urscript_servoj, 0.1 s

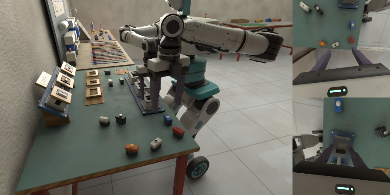R joints 90 -13 -91 80 -90 89 13, 349 149 70, 0 0 -100, 98 -18 0, 71. L joints 115 72 -100 97 -81 103 -63, 427 421 188, 0 0 -100, -100 -3 0, 88. Torso joints 267. Base. Camera 722 858 508, -39 -78 -49, -90 45 -1
servoj([1.5725, -0.2279, -1.5839, 1.4019, -1.5672, 1.5543, 0.2353]) # right
rq_move(114) # right
servoj([2.0038, 1.2531, -1.7468, 1.6908, -1.4068, 1.7902, -1.0964]) # left
rq_move(80) # left
set_torso([0.267])
set_base([0.000, 0.000, 0.0000])

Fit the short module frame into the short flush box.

servoj([1.5715, -0.2291, -1.5901, 1.4031, -1.5646, 1.5549, 0.2377]) # right
rq_move(80) # right
servoj([2.0113, 1.2591, -1.7360, 1.7020, -1.4033, 1.8056, -1.1499]) # left
rq_move(120) # left
set_torso([0.266])
